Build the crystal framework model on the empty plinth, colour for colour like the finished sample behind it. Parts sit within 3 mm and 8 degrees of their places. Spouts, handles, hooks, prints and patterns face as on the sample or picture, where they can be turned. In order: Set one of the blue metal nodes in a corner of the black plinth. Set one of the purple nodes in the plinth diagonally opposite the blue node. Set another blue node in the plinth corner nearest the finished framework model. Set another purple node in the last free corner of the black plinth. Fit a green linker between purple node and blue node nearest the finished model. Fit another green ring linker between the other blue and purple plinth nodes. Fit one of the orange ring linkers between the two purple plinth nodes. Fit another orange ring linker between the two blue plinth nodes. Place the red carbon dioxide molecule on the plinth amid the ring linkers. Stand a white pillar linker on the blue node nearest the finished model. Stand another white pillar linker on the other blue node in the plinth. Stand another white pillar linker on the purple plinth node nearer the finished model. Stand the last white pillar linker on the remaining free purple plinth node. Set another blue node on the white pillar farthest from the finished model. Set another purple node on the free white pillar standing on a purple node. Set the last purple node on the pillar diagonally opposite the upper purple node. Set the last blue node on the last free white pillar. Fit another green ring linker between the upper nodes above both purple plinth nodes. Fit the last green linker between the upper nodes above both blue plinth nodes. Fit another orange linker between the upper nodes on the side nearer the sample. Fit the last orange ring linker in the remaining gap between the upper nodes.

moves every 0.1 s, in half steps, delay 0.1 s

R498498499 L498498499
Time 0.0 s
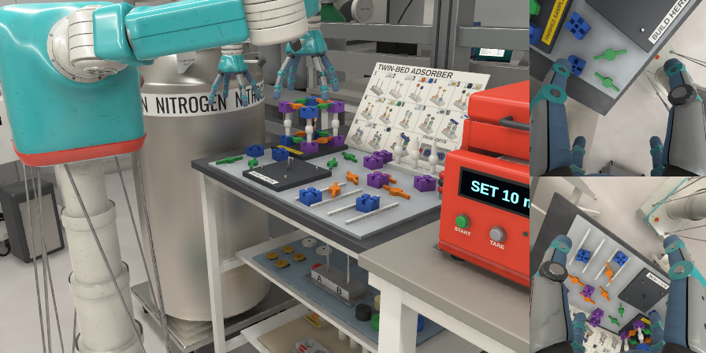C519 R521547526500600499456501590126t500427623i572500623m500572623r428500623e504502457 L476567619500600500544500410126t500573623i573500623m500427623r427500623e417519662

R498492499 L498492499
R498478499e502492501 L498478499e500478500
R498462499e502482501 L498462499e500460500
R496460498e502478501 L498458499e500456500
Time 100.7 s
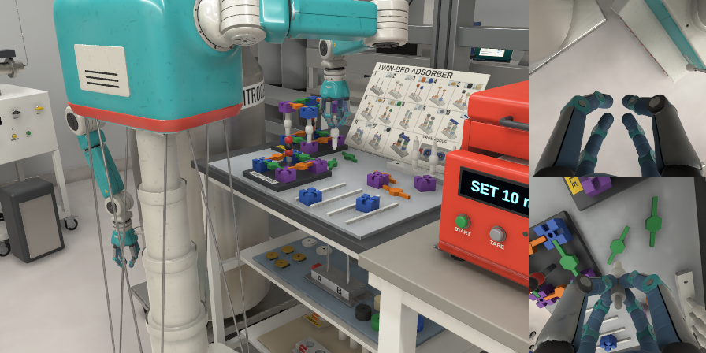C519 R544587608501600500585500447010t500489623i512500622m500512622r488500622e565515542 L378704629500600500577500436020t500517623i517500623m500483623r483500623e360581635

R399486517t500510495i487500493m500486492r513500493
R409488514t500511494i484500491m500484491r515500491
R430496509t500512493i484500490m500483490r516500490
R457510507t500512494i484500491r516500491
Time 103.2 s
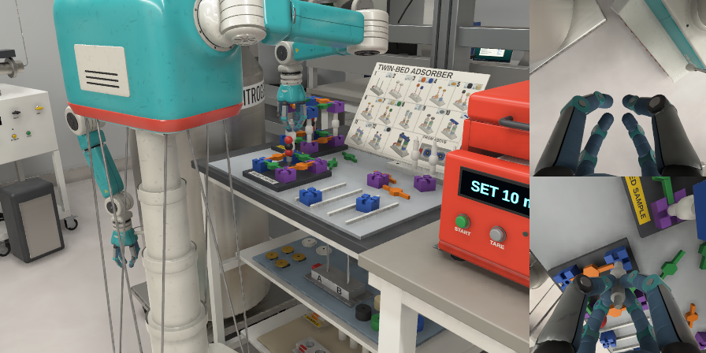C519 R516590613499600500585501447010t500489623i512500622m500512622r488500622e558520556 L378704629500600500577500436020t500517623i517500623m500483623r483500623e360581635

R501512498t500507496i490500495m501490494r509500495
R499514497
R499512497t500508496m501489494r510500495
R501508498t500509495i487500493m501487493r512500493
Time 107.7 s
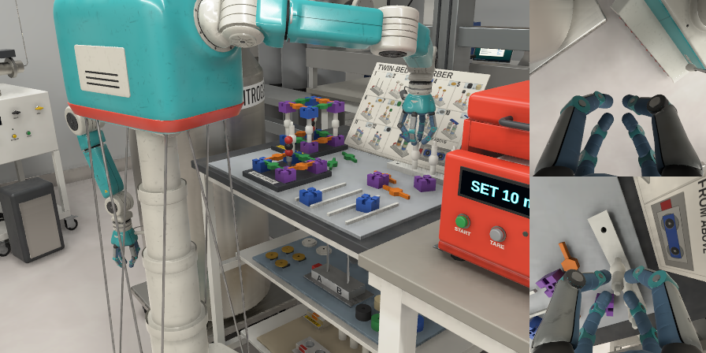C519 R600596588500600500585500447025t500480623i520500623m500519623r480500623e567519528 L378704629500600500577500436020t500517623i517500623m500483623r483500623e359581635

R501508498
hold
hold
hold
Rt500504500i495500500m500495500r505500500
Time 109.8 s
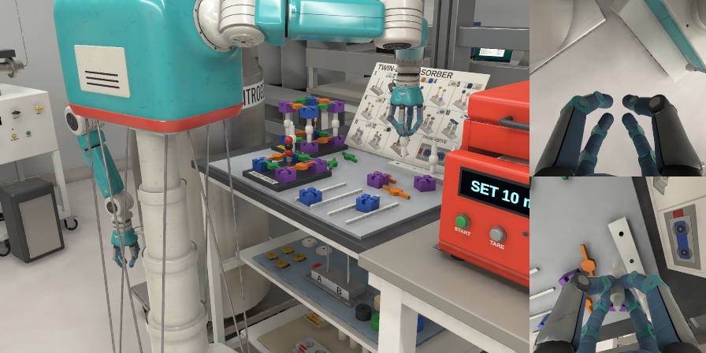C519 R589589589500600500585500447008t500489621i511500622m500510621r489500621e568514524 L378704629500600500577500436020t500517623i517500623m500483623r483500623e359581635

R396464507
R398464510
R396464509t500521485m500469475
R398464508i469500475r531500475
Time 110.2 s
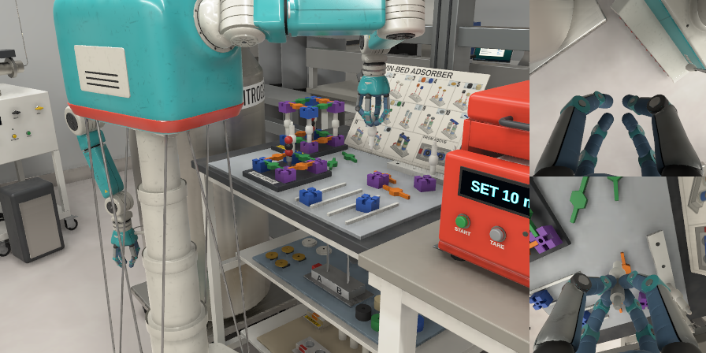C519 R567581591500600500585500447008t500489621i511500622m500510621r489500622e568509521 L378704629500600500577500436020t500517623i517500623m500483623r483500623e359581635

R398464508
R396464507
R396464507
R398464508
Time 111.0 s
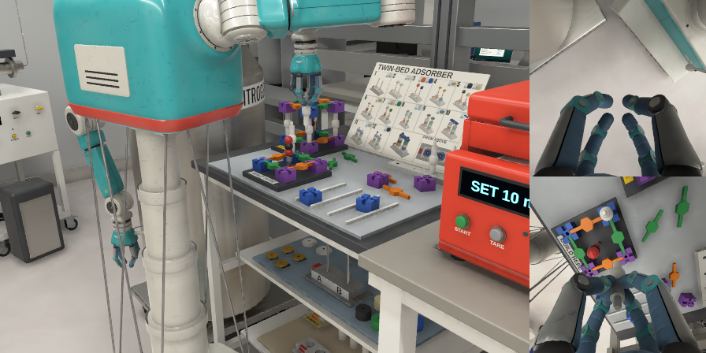C519 R523566595500600500585500447008t500489621i511500622m500510621r489500622e567504536 L378704629500600500577500436020t500517623i517500623m500483623r483500623e359581635

R396490509
R403512508
R416542506
R438566504
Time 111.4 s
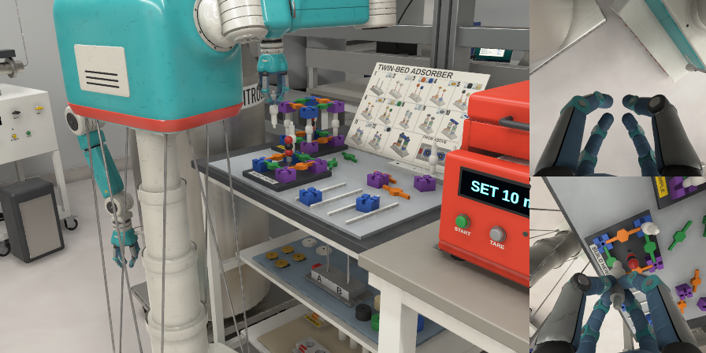C519 R499569597500600500585500447008t500489621i511500622m500510621r489500622e560509557 L378704629500600500577500436020t500517623i517500623m500483623r483500623e359581635

R463580503
R480576501
R490558498
R496534499
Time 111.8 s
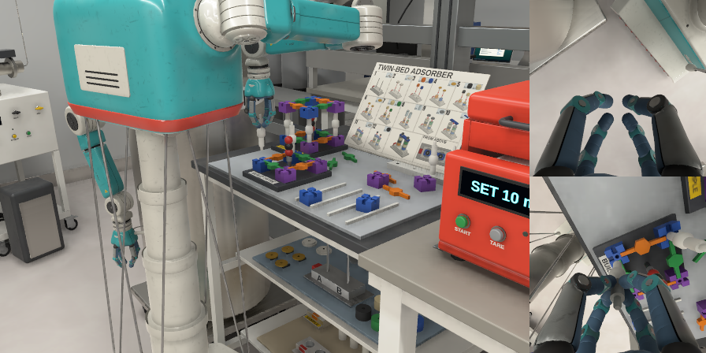C519 R494584597500600500585500447008t500489621i511500622m500510621r489500622e556518561 L378704629500600500577500436020t500517623i517500623m500483623r483500623e359581635

hold
R500500500
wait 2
R501498498
R503502499498500499500
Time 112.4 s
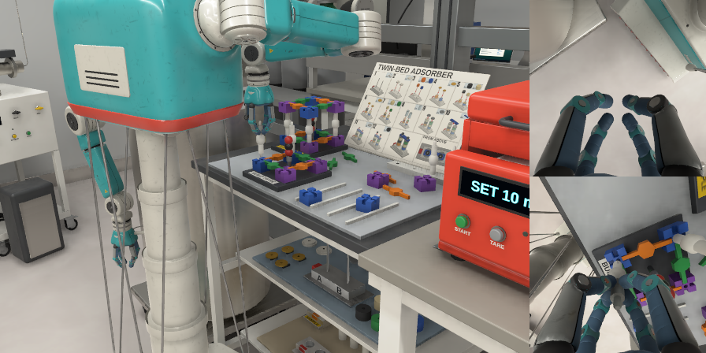C519 R494587597500600500585500447008t500489621i511500622m500510621r489500622e556521561 L378704629500600500577500436020t500517623i517500623m500483623r483500623e359581635

R503504499
R500506500
R498508499
R498508499
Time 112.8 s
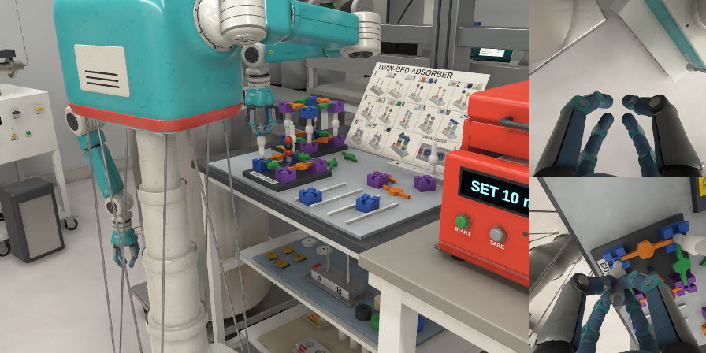C519 R494589597500600500585500447008t500489621i511500622m500510621r489500622e555522561 L378704629500600500577500436020t500517623i517500623m500483623r483500623e359581635

R499508497
R501510498
R500510500
R500510500
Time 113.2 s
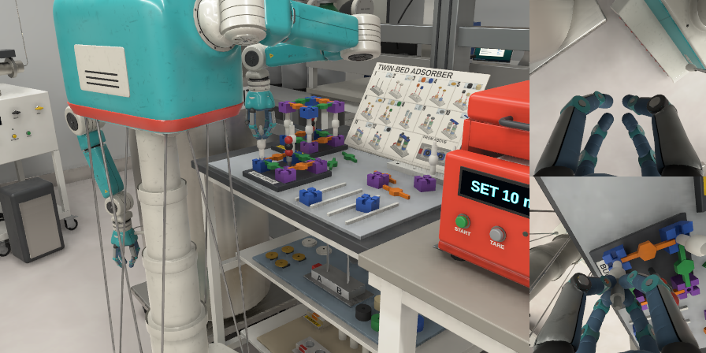C519 R494590597500600500585500447008t500489621i511500622m500510621r489500621e555523561 L378704629500600500577500436020t500517623i517500623m500483623r483500623e359581635

R499512497
R499512497
R501510498
Rt500522485i468499474r532499474
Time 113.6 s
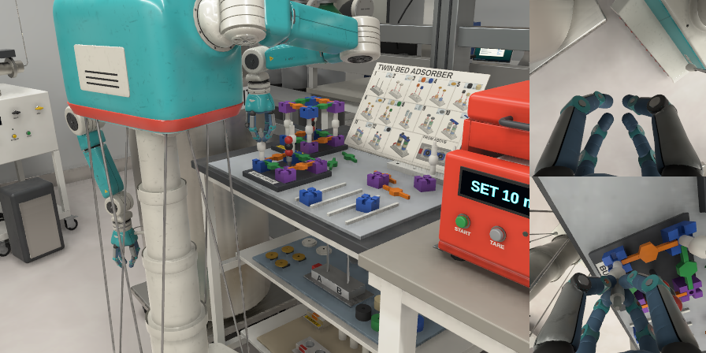C519 R494592597500600500585500447008t500489621i511500621m500510621r489500621e555525561 L378704629500600500577500436020t500517623i517500623m500483623r483500623e359581635

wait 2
R501506498t500512493i482500489m500482489r518500489
R501502498t500500499i499500500m500499500r501500500
R501500498t500499500i501500500m500501500r499500500
R501496498t500498500i502500500m500502500r498500500
R499480497t500497500i503500500m500503500r497500500e503482503
R499458497
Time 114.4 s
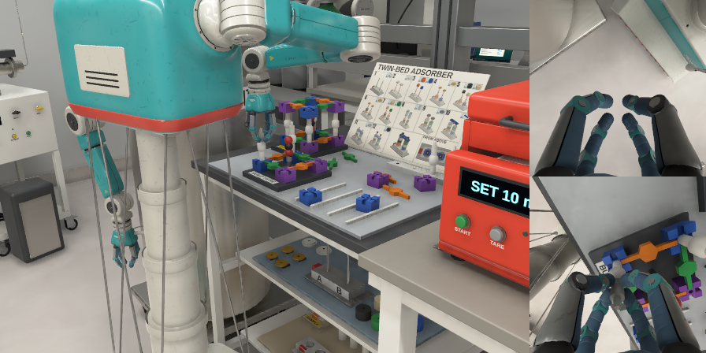C519 R494591597500600499585500447014t500486622i514500622m500513622r487500622e555524561 L378704629500600500577500436020t500517623i517500623m500483623r483500623e359581635

R503438499
R510430497i502500500m500503500r498500500
R533448493t500498501i503500500m500504500r497500500
R558472488i503500501m500504501r496500501
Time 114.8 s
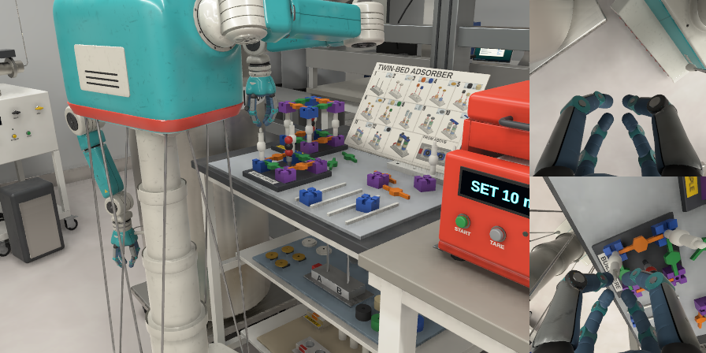C519 R497578596500600500585500447019t500483622i516500622m500516622r484500622e558514559 L378704629500600500577500436020t500517623i517500623m500483623r483500623e359581635

R584492483t500497501i503500501m500503501
R600502481t500498501m500502501
R606506481
R606506481
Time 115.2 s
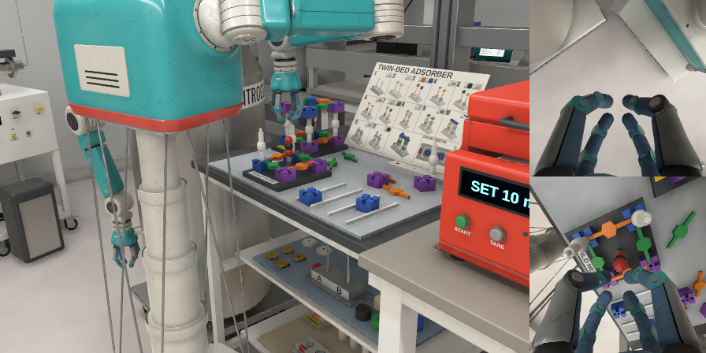C519 R518578593500600500585500447025t500481623i519500623m500519623r481500623e566511541 L378704629500600500577500436020t500517623i517500623m500483623r483500623e359581635

R606506481
R606504481
R607504479
R607504479e502482445
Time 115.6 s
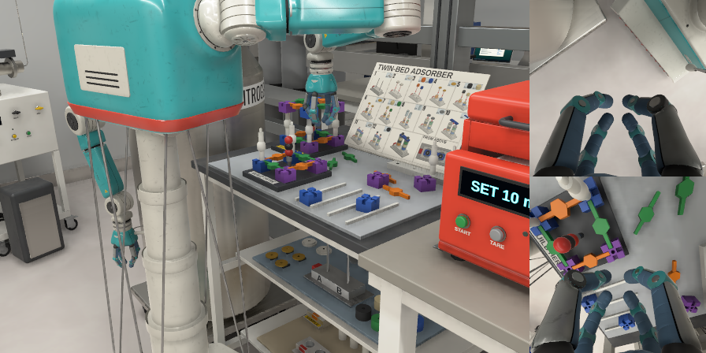C519 R541580589500600499585500447025t500481623i519500623m500519623r481500623e568507524 L378704629500600500577500436020t500517623i517500623m500483623r483500623e359581635

R604506480e500484455
R606506481
R604506480
R604504480
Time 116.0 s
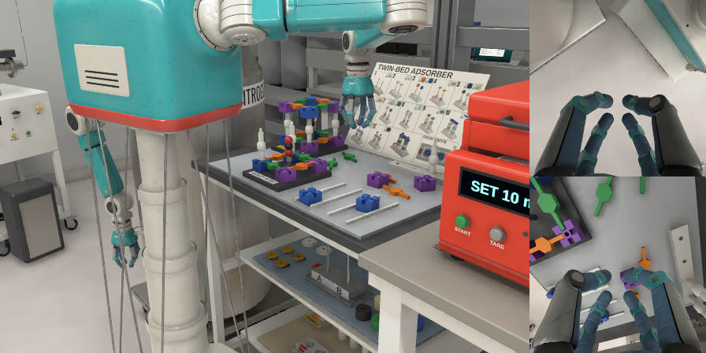C519 R561581585500600499585500447025t500481623i519500623m500519623r481500623e568505517 L378704629500600500577500436020t500517623i517500623m500483623r483500623e360581635

R606504481
R606504481
R604504480
R604506480
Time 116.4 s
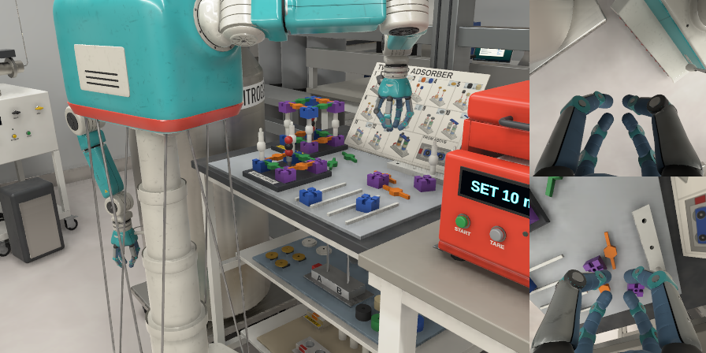C519 R587583580500600499585500447025t500481623i519500623m500519623r481500623e568507515 L378704629500600500577500436020t500517623i517500623m500483623r483500623e360581635

R600506481
R590506483503500499500
R565514487
R538520491
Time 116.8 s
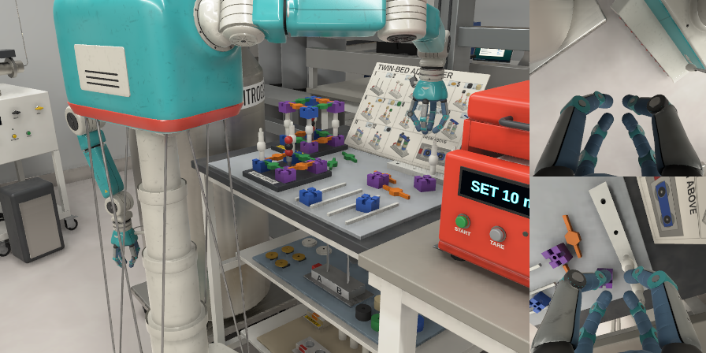C519 R606586577500600500585501447025t500481623i519500623m500519623r481500623e568511519 L378704629500600500577500436020t500517623i517500623m500483623r483500623e360581635

R517514496
hold
hold
hold
R498514499
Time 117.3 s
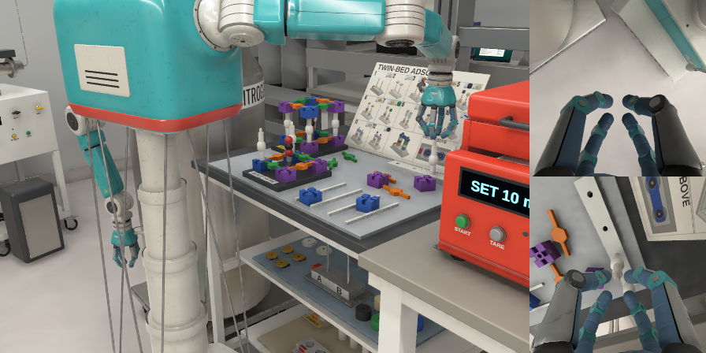C519 R609588576500600500585500447025t500481623i519500623m500519623r481500623e568512520 L378704629500600500577500436020t500517623i517500623m500483623r483500623e360581635

R499532497
R499542497
R501540498
R498530499
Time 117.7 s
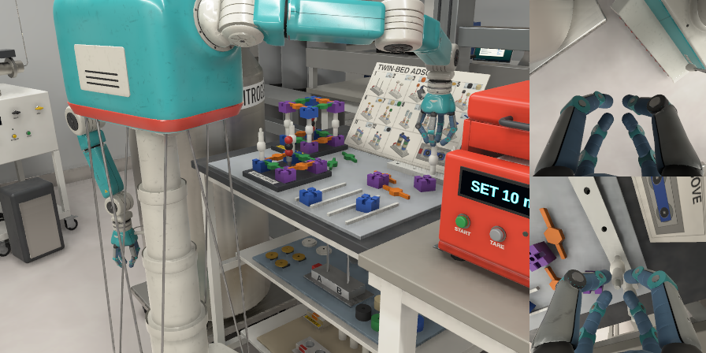C519 R609594576500600500585500447025t500481623i519500623m500519623r481500623e568515521 L378704629500600500577500436020t500517623i517500623m500483623r483500623e360581635

R498520499
hold
R500500500
R500498500
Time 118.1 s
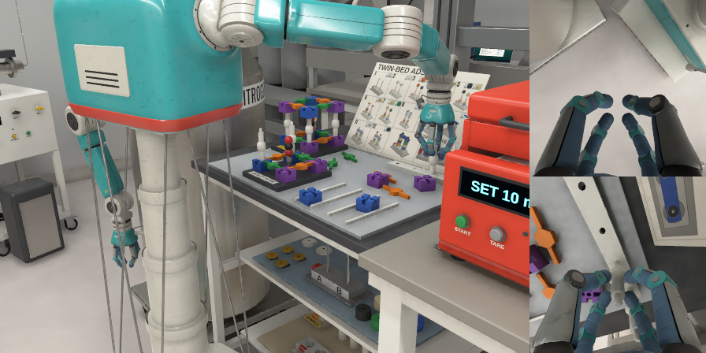C519 R608599576500600500585500447025t500481623i519500623m500519623r481500623e567518522 L378704629500600500577500436020t500517623i517500623m500483623r483500623e360581635

hold
Rt500504500i496500500m500496500r504500500
Rt500505500i495500500m500495500r505500500
Rt500505500i495500500m500495500r505500500
Rt500501499i498500499m500498499r502500499
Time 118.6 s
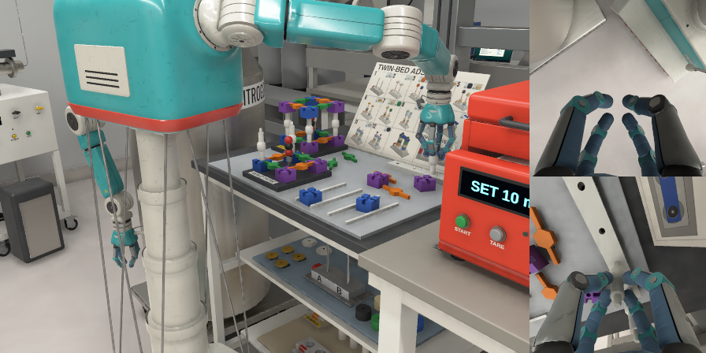C519 R609599576500600500585500447017t500485623i515500623m500515623r485500623e567518523 L378704629500600500577500436020t500517623i517500623m500483623r483500623e360581635

Rt500509495i486500493m500486493r514500493
Rt500502500i498500500m500498500r502500500
Rt500510495i485500492m500485492r515500492
Rt500521486i470500477m500470477r530500477
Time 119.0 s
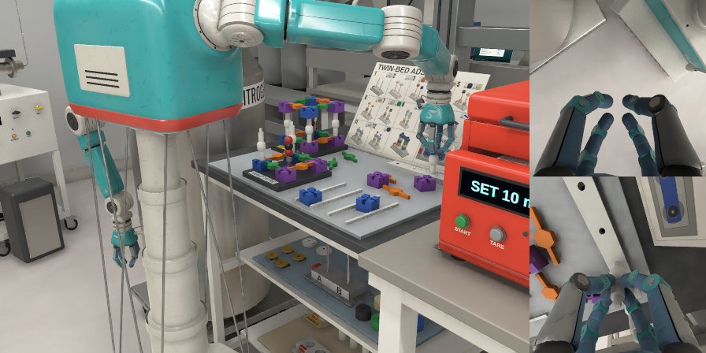C519 R609599576500600500585500447012t500487622i513500623m500512622r487500623e567518523 L378704629500600500577500436020t500517623i517500623m500483623r483500623e360581635

R498494499t500527478i463500465m500464465r537500465
R498478499t500524482i467500471m500467471r533500471
R494460500t500522484i468500473m500469474r531500473
R473460504i469500474r531500474
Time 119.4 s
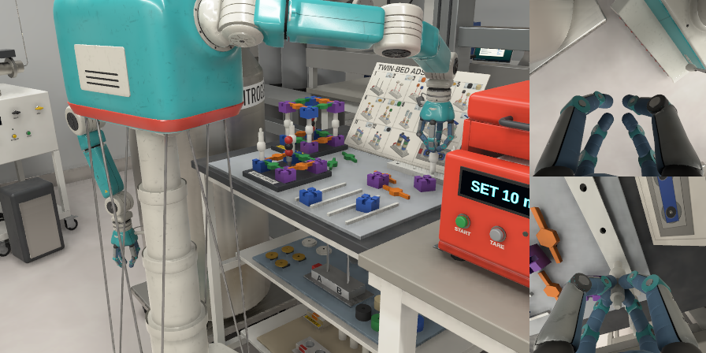C519 R608596576500600500585500447008t500489621i511500621m500510621r489500621e567517522 L378704629500600500577500436020t500517623i517500623m500483623r483500623e360581635

R447468510
R421478515e501470475
R403484518e501472481
R394486519
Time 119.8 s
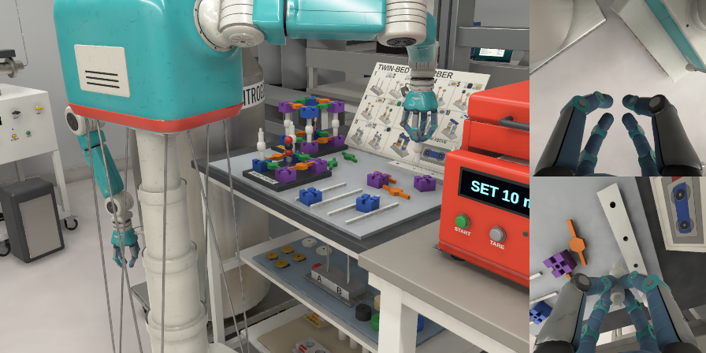C519 R592590579500600500585500447008t500489621i511500621m500511621r489500621e568510516 L378704629500600500577500436020t500517623i517500623m500483623r483500623e359581635

R392484518
R392486518
R391488520
R391488522
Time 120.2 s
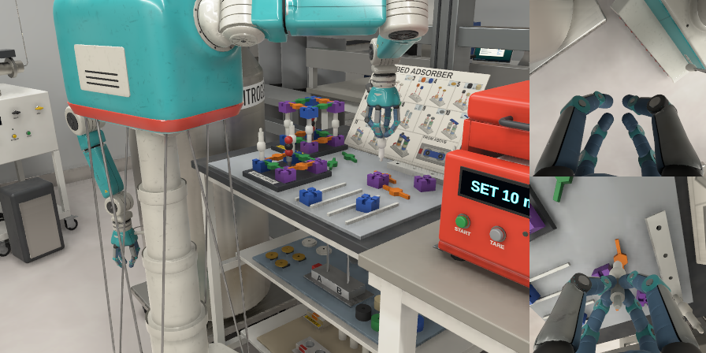C519 R569588584501600500585500447008t500489621i511500621m500511621r489500621e568508516 L378704629500600500577500436020t500517623i517500623m500483623r483500623e359581635

R391486520
R391486520
R394486519
R403486518
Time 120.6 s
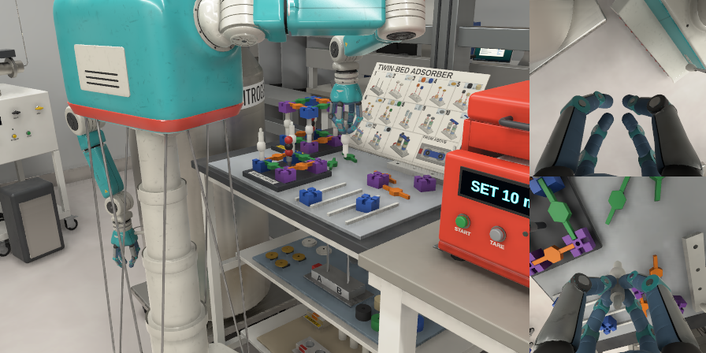C519 R548586588500600500585500447008t500489621i511500621m500511621r489500621e568509520 L378704629500600500577500436020t500517623i517500623m500483623r483500623e359581635

R416490517500500500500e497508548
R442504512e495512541
R466516504e498512521
R487512499
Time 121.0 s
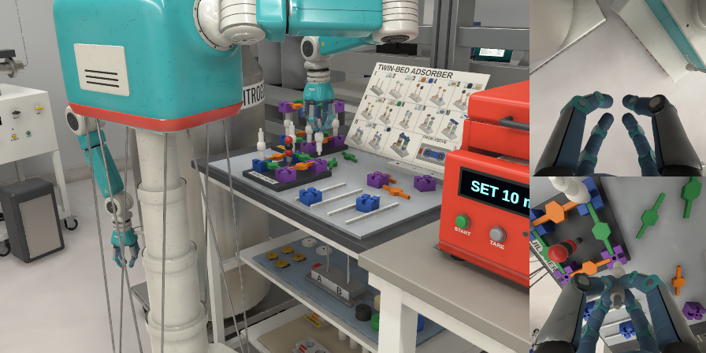C519 R533585591501600500585500447008t500489621i511500621m500511621r489500621e568511530 L378704629500600500577500436020t500517623i517500623m500483623r483500623e360580635

R496502500
hold
hold
R501498498
R501500498
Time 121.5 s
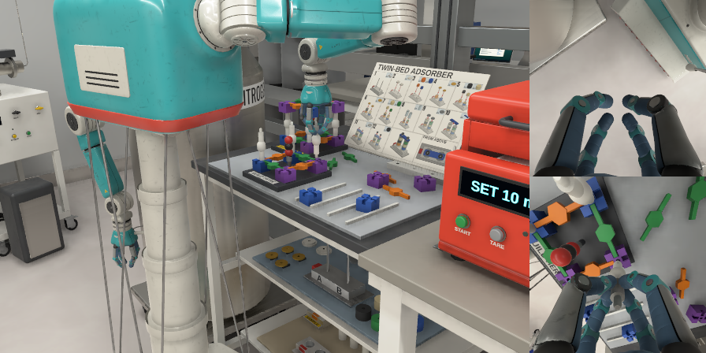C519 R532587591501600500585500447008t500489621i511500621m500511621r489500621e567512531 L378704629500600500577500436020t500517623i517500623m500483623r483500623e359581635

R501502498
R500506500
R500508500
R499508497
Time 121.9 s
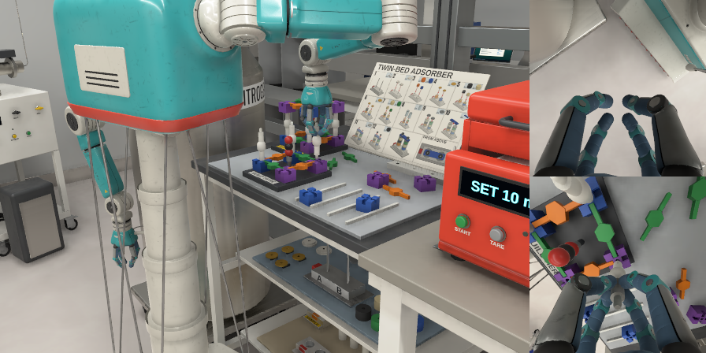C519 R532588591500600500585500447008t500489621i511500621m500511621r489500621e567513531 L378704629500600500577500436020t500517623i517500623m500483623r483500623e359581635

R499508497
R499508497
R500508500
R500510500
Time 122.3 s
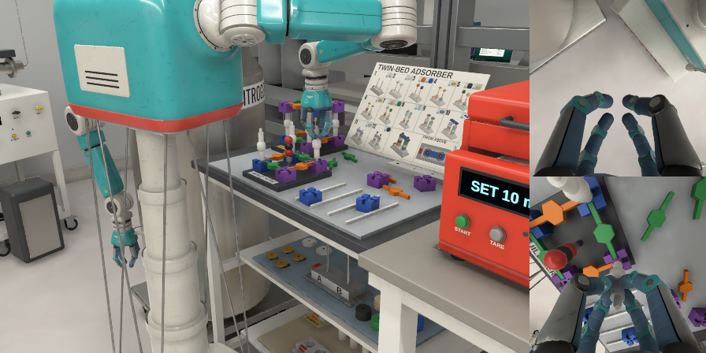C519 R532590591500600501585500447008t500489621i511500621m500511621r489500621e567514531 L378704629500600500577500436020t500517623i517500623m500483623r483500623e359581635

R499512497
R500512496
R501512498
R501508498i468500473r532500473
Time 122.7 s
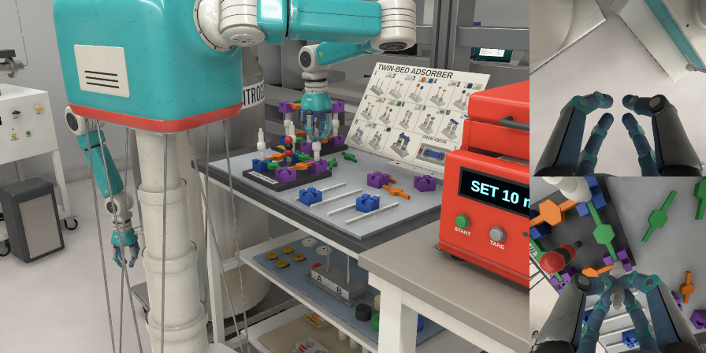C519 R532592591501600501585500447008t500489621i511500621m500511621r489500621e567515531 L378704629500600500577500436020t500517623i517500623m500483623r483500623e359581635

R499506497
hold
hold
R499502497 L500492500e498496493
R499488497e497508492 L500480500e491484486
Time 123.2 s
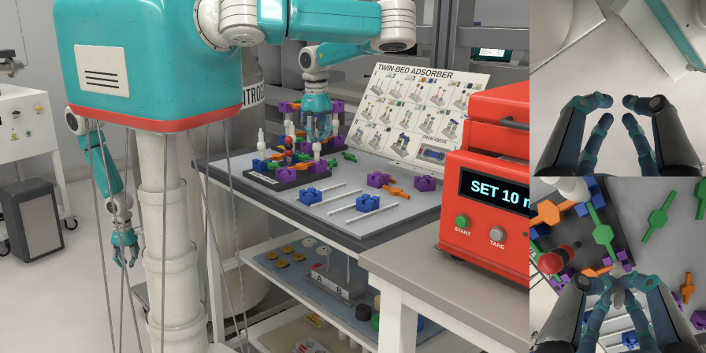C519 R532592591501600501585500447008t500489621i511500621m500511621r489500621e567515531 L378704629500600500577500436020t500517623i517500623m500483623r483500623e359581635

R499470497e497504486 L501464498e486470482
R499452497e497490486 L500452500e481460482
R498444499e497478490 L498446499e479456483
R500446500e497476492 L498450499e484458485
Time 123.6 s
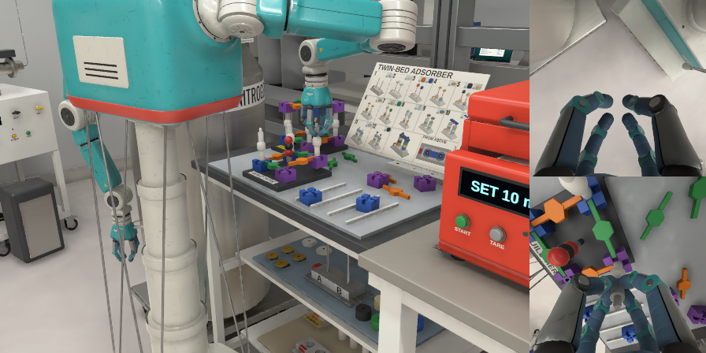C519 R532586590500600500585500447008t500489621i511500621m500511621r489500621e566515529 L378697629500600500577500436020t500517623i517500623m500483623r483500623e356575632

R501458498e496482494 L500460500e498464482
R501476498e494492493 L501476498e512474479
Re495502496 Le512490485
hold
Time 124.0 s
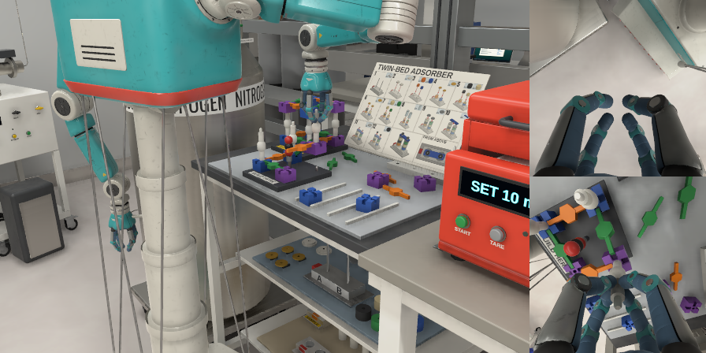C519 R532578590500600501585500447008t500489621i511500621m500511621r489500621e565511527 L378689629500600500577500436020t500517623i517500623m500483623r483500623e356566628

hold
hold
hold
hold
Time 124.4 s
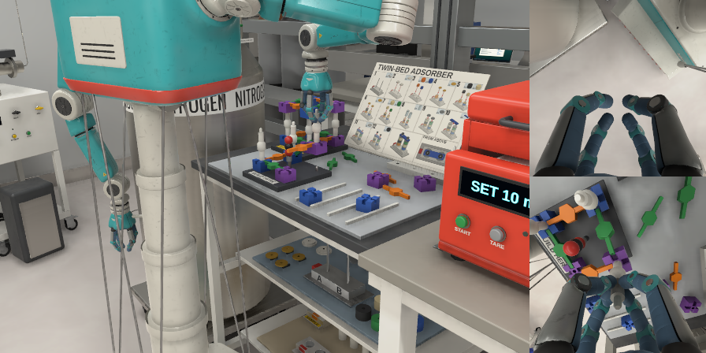C519 R532578591500600501585500447008t500489621i511500621m500511621r489500621e565512527 L378689629500600500577500436020t500517623i517500623m500483623r483500623e355567628

Rt500512493i482500489m500482489r518500489
R499492497t500500501i499500500m500499500r501500500
R499490497t500499500i501500500m500501500r499500500
R498488499t500498499i502500499m500502499r498500499
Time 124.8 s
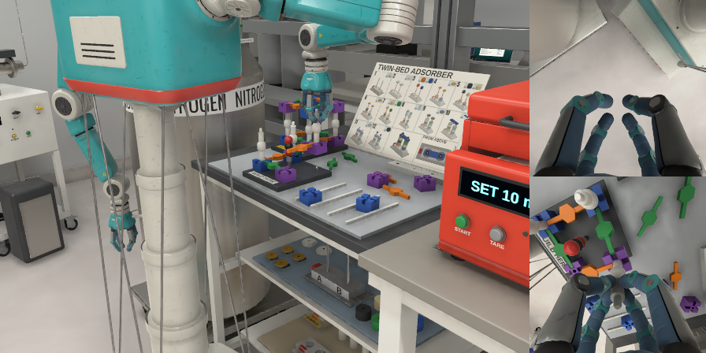C519 R532578590500600501585500447010t500488622i512500622m500511622r488500622e565511527 L378689629500600500577500436020t500517623i517500623m500483623r483500623e355567628

R498474499t500497499i503500499m500503499r498500499
R500458500
R503440499500502500500t500499500
R508432497500506500500t500499501i503500501m500503501r497500501
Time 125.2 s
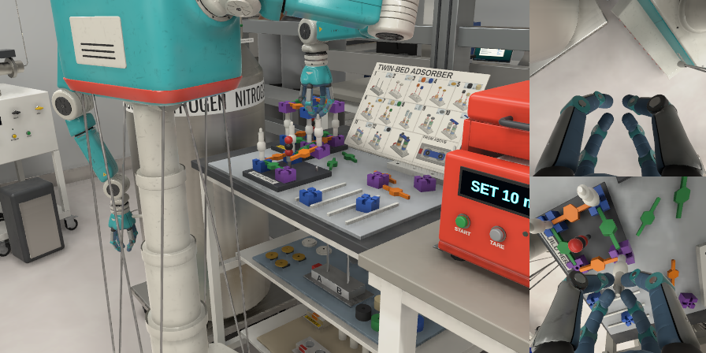C519 R532571590501600501585500447017t500484621i515500621m500515621r486500622e566507527 L378689629500600500577500436020t500517623i517500623m500483623r483500623e355567628

R528450489500510500500t500498501i503500501m500503501r496500501
R550474483500514500500t500497501i503500501m500503501r496500501
R574494475500520500500t500497501m500503501r497500501
R591508471500528500500i502500501
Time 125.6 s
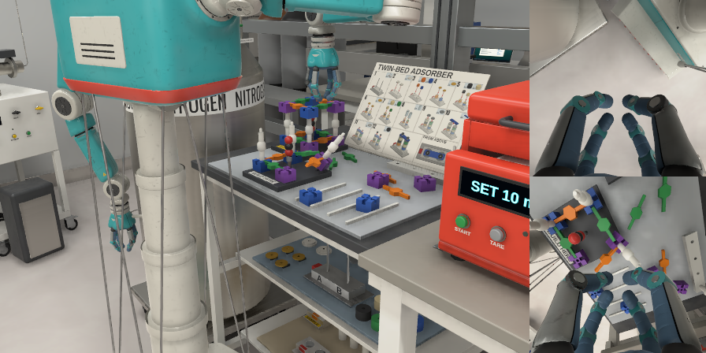C519 R538563589501600501581500441021t500483622i518500622m500517622r482500622e567502522 L378689629500600500577500436020t500517623i517500623m500483623r483500623e355567628

R596512468500532500500
R595512470500534500500
R591510471500534500500
R588510472500536500500
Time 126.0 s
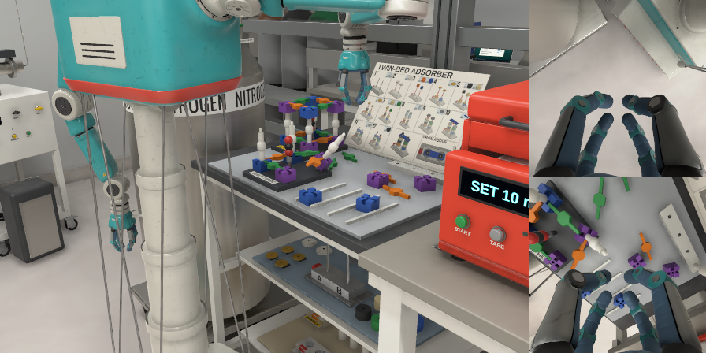C519 R561565581500600500563500422025t500481623i519500623m500519623r481500623e567499509 L378689629500600500577500436020t500517623i517500623m500483623r483500623e355567628

R585510473500536500500
R583510474500536500500
R581508473501534498500
R581510473501534498500
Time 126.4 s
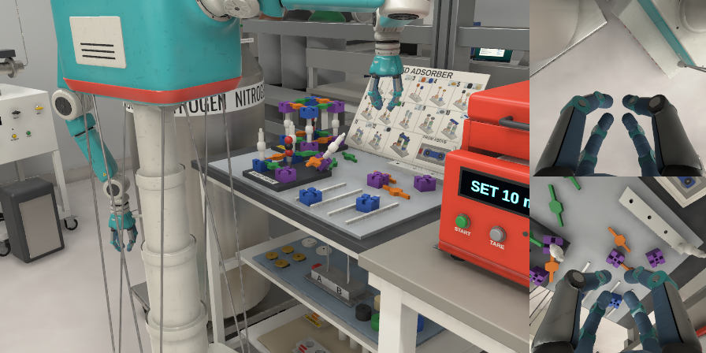C519 R577568576500600500542500409025t500481623i519500623m500519623r481500623e567498506 L378689629500600500577500436020t500517623i517500623m500483623r483500623e355567628

R584510472498536499500
R585510473498536499500
R590510473500536500500
R591512471501534498500
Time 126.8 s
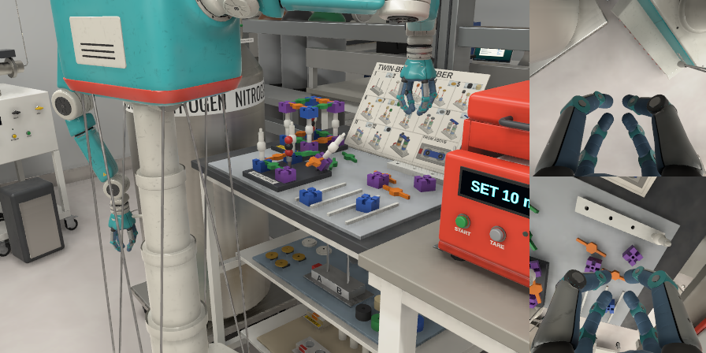C519 R596570571500600499517499401025t500481623i519500623m500519623r481500623e566500507 L378689629500600500577500436020t500517623i517500623m500483623r483500623e355567628

R585514473501530498500
R571522476501526498500
R547542484500520500500
R523560492500516500500
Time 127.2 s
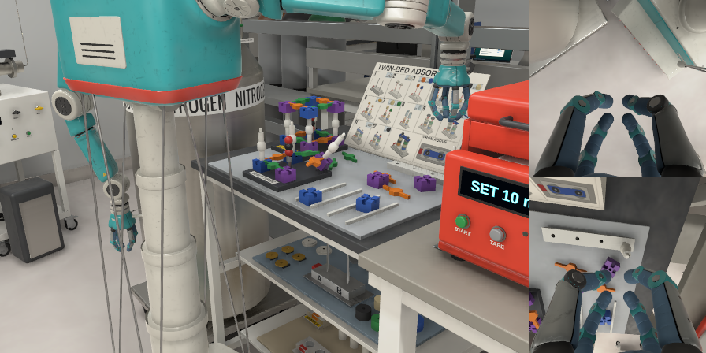C519 R614574565500600500494500400025t500481623i519500623m500519623r481500623e567504512 L378689629500600500577500436020t500517623i517500623m500483623r483500623e355567628

R508558497501512498500
R501542498499508497500
R498520499
R498506499500502500500
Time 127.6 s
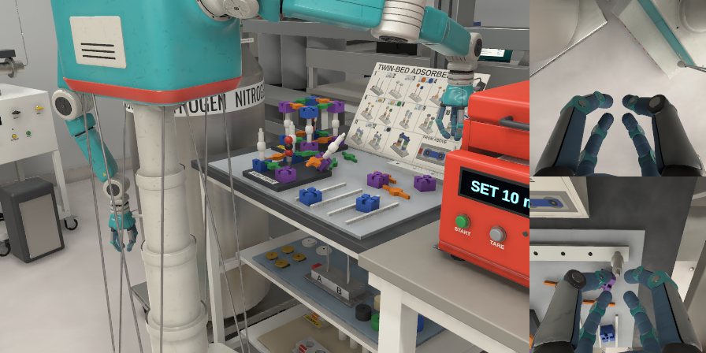C519 R617586564501600499484500401025t500481623i519500623m500519623r481500623e566510517 L378689629500600500577500436020t500517623i517500623m500483623r483500623e355567628

hold
hold
R498478499502496501500t500495500i504500500m500504500r495500500
R496458500503494503500t500493500i506500500m500506500r493500500
